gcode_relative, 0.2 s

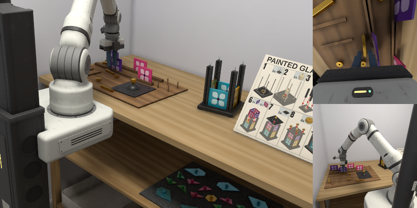R 544 336 62, 0 1 -100, 99 -14 0, 20. Base. Camera -669 -1005 626, 70 60 -39, 67 -74 6

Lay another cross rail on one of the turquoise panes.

G91 G1 X-0.9 Y0.4 Z-21.0 A-0.2 B0.0 C-0.3 S20.0
